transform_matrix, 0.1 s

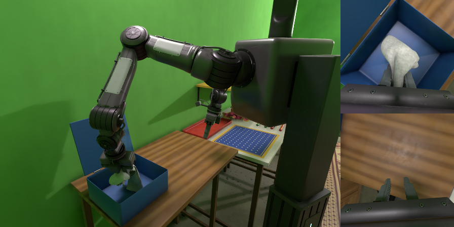R 332 76 954, 5 25 -97, 70 -70 -15, 30. L 229 530 920, 29 -19 -94, -54 -84 0, 21. Base. Camera -412 636 1372, 86 -41 -31, -43 -90 -1
right matrix: 0.716 0.697 0.051 0.332 0.666 -0.702 0.251 0.076 0.210 -0.146 -0.967 0.954; gripper: 0.030
left matrix: 0.786 -0.544 0.292 0.229 -0.511 -0.839 -0.188 0.530 0.347 -0.002 -0.938 0.920; gripper: 0.021
base: 0.000 0.000 0.000

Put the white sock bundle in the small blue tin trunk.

left matrix: 0.787 -0.544 0.291 0.239 -0.511 -0.839 -0.187 0.515 0.347 -0.001 -0.938 0.908; gripper: 0.020
